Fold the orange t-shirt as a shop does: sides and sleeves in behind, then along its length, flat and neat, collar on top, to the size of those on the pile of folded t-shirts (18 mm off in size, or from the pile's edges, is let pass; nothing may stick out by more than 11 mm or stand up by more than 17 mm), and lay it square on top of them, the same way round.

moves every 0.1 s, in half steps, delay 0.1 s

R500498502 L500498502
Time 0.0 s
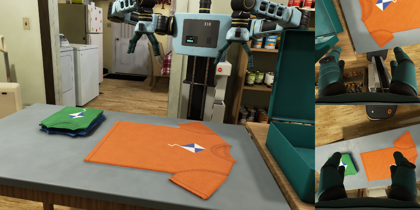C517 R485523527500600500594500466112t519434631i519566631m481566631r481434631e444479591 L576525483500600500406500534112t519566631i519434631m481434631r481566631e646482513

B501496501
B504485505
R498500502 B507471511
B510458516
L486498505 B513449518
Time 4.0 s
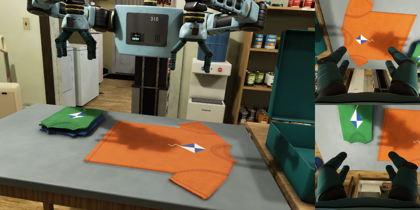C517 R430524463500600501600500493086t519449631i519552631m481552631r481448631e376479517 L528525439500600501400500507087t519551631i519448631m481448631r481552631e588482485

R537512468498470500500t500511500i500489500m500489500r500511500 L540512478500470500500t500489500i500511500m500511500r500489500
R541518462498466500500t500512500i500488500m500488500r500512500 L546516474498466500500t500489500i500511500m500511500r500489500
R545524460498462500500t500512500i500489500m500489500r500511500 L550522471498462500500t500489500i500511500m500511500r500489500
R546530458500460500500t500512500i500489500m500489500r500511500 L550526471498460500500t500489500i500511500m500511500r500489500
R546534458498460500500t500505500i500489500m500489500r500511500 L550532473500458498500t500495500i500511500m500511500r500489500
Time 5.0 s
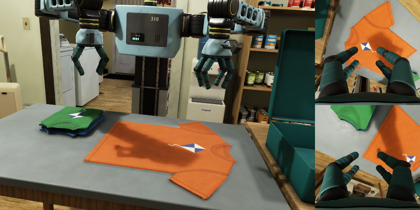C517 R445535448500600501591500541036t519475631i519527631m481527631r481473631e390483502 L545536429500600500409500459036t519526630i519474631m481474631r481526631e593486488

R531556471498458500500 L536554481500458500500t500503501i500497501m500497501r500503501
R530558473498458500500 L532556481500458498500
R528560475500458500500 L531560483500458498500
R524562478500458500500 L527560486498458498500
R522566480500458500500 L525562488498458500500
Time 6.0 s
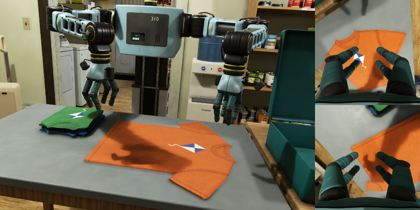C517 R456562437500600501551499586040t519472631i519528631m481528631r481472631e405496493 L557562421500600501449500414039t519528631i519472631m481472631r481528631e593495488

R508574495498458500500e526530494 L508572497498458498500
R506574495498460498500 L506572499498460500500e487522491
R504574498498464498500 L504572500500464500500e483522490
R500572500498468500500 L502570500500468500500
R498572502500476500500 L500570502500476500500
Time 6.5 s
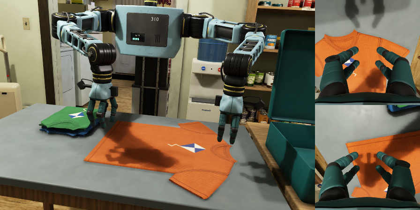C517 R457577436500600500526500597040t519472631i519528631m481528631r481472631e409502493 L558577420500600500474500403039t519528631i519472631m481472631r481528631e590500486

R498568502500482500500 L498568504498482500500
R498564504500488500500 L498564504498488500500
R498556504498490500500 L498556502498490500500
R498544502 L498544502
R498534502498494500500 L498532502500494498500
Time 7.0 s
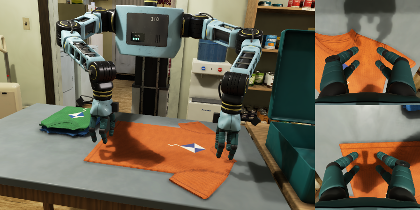C517 R457590436500600500516500599040t519472631i519528631m481528631r481472631e413509493 L558590420500600500483500401039t519528631i519472631m481472631r481528631e587505485

L498518502
R498510504
hold
hold
R498498502
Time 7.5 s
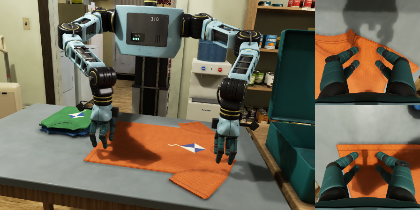C517 R457592436500600500515500599040t519472631i519528631m481528631r481472631e414510493 L558592420501600500485500401039t519528631i519472631m481472631r481528631e586506485

hold
hold
hold
R498496504 L499496506
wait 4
R498502502 L496500502
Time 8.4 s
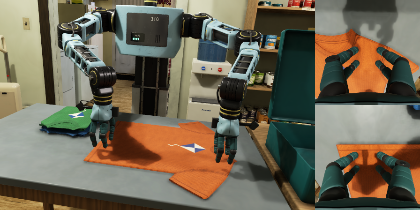C517 R457592436500600500515500599040t519472631i519528631m481528631r481472631e413510493 L558592421501600500485500401039t519528631i519472631m481472631r481528631e587506485

R498504502 L496504502
R496508502 L496508502
R496512502 L498512502
R496516502 L498514500
R498518502 L498516500
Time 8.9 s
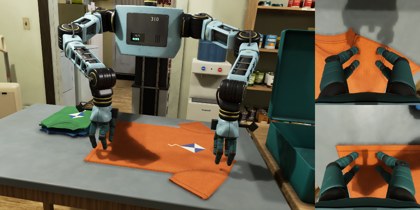C517 R457594436500600500515500599040t519472631i519528631m481528631r481472631e414511493 L558594421501600500485500401039t519528631i519472631m481472631r481528631e586507485

R498520500 L498516500498500502500
R498520500 L496518500
R498518500 L496518500
R498516502500500498500 L498516500
R496514502 L498512502
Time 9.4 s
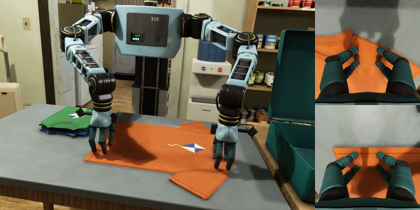C517 R457598435500600500515500599040t519472631i519528631m481528631r481472631e416513494 L558598420500600500485500401039t519528631i519472631m481472631r481528631e584509484

R496510502 L498508502
hold
R498506502
hold
Lr500501500
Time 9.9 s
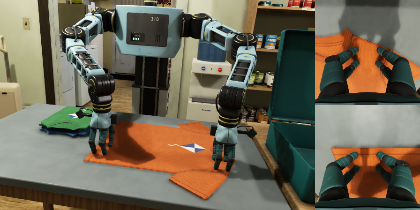C517 R457599435501600500515500599040t519472631i519528631m481528631r481472631e416514494 L558599420500600500485500401039t519528631i519472631m481472631r481528631e583510484

hold
R496506502 Li500499500
Lm500499500
hold
Rt500505500i500495500m500495500r500505500 Lt500495500i500504500m500505500r500495500
L498504502
Rt500505500m500495500r500505500 Lt500495500i500505500r500495500
Rt500505500i500495500m500495500r500505500 Lt500495500i500504500m500505500r500495500
Rt500505500i500495500m500495500r500505500 Lt500495500i500504500m500505500r500495500
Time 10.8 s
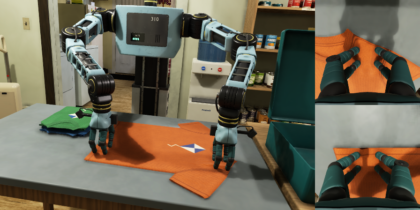C517 R457599435501600500515500599032t519477631i519525631m481524631r481476631e416514494 L558599420500600500485500401031t519523631i519475631m481476631r481524631e583510484

Rt500505500i500495500m500495500r500505500 Lt500495500i500504500m500505500r500495500
Rt500505500i500495500m500495500r500505500 Lt500495500i500504500m500505500r500495500
Rt500505500i500495500m500495500r500505500 Lt500495500i500504500m500505500r500495500
Rt500505500i500495500m500495500r500505500 Lt500495500i500504500m500505500r500495500
Rt500505500i500495500m500495500r500505500 Lt500495500i500499500m500505500r500495500
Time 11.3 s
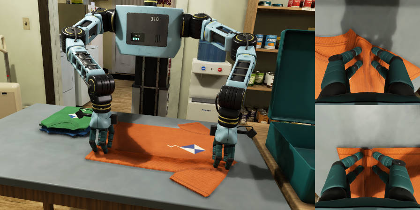C517 R457599435501600500515500599018t519484631i519518631m481518631r481483631e416514494 L558599420499600500485500401019t519516631i519480631m481481631r481517631e583510484

Rt500505500i500495500m500495500r500505500 Lt500495500m500505500r500495500
Rt500505500i500496500m500495500r500505500 Lt500495500m500505500r500496500
Rt500505500i500496500m500495500r500505500 Lt500495500m500505500r500496500
Rt500505500i500496500m500495500r500505500 Lt500495500m500505500r500496500
Rt500505500i500495500m500495500r500505500 Lt500495500m500505500r500496500
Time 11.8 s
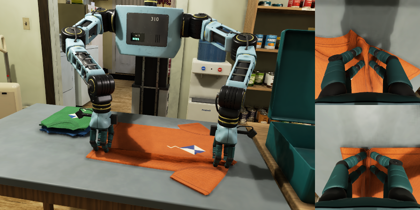C517 R457599435501600500515500599006t519491631i519513631m481512631r481489631e416514494 L558599420499600499485499401012t519508631i519480630m481487631r481511631e583510484

Rt500505500m500495500r500505500 Lt500495500m500505500r500496500
Rt500503500i500497500m500494500r500506500 Lt500495500m500505500r500496500
R498508502t500500499i500499499m500493499r500507499 Lt500496500m500505500r500495500
Rt500503499i500497499m500496499r500504499 Lt500497500m500501500r500494500
Rt500514493i500480490m500479489r500520489
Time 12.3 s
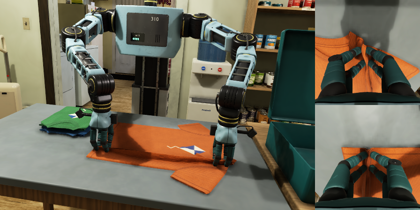C517 R457598435501600500515500599005t519493632i519513632m481511633r481491633e416514494 L558599420499600500485499401006t519502631i519480630m481489632r481508632e583510484

Rt500524486i500465478m500465476r500535476 Lt500494497i500508498m500512495r500489495
Rt500530478i500456466m500456463r500543463 Lt500483489i500526489m500529484r500473483
Rt500530479m500457465r500542464 Lt500475481i500539477m500542469r500462468
Ri500457467 Lt500473479i500541473m500544464r500459464
hold
Lm500544465
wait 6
R498504502 L500502502
R498498502 L500496502
R498490502 L500490502
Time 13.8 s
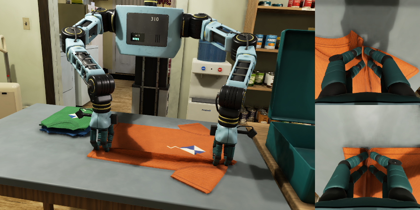C517 R457599435501600500515500599001t518495631i519512631m481510632r481492632e416514494 L558599420499600500485499401000t518499630i519482630m481489632r481506632e583510484

R498482502 L500480502
R498472504e493480495 L500470502
R498464504 L498462504
R498456504 L498456504
R496452502 L498450504
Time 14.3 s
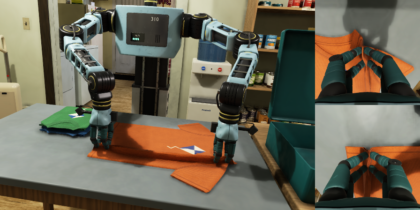C517 R457594435500600500515500599001t518495631i519512631m481510632r481492632e414510493 L558594420500600500485500401000t518499630i519482630m481490632r481506632e586507485

R496446502496502500500 L498446500498500500500
R498444502 L498442500496502500500
R498440500492500501500 L498440500492502501500
R498440500492500501500 L498440500492500501500
R498440498492500503500 L500440498492500501500
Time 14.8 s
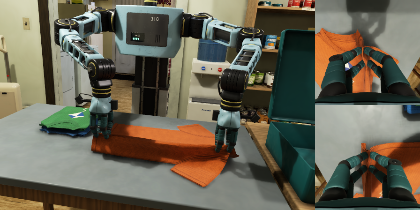C517 R457584435500600497515503599001t518495631i519512631m481510632r481492632e409505493 L558584420499600497484497401000t518499630i519482630m481490632r481506632e590502487

R498442496492500503500 L498440496492500501500
R497440494492500501500 L497440494492500501500
R495442492494500501500 L497440492492500501500
R495442492494500501500e490468501 L497442492492500501500
R497446492494500501500 L497444492494500501500
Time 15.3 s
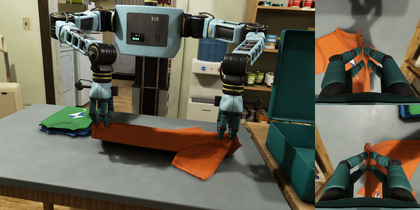C517 R456572433499600492515508598001t518495631i519512631m481510632r481492632e406499493 L557572418499600491485491402000t518499630i519482630m481490632r481506632e593498489

R497450492494500501500 L497450492494500501500
R497456494494500501500 L497456492494500503500e502482500
R497462494494500501500 L497462494
R498468496 L497468494496500500500
R498476496 L498474496
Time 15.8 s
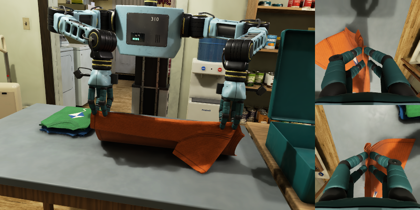C517 R456564432499599488515512598001t518495631i519512631m481510632r481492632e405495493 L557563416498599488485487402000t518499630i519482630m481490632r481506632e594495490

R498482498498500500500 L498480498
L498488500498500500500
hold
L498496502
hold
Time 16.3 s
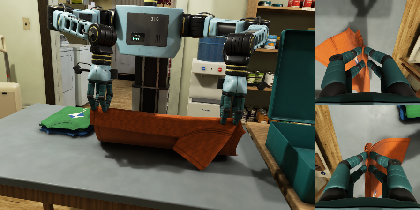C517 R456560431498599487515513598001t518495631i519512631m481510632r481492632e405494493 L557560415498599486485486402000t518499630i519482630m481490632r481506632e595494490

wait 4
R498494500498500500500 L498496500
R498492498 L498492498498500500500
R495486494496500500500 L497486494496500500500
R495482490496502500500 L497482490
R495476488494502501500 L495476486494500501500
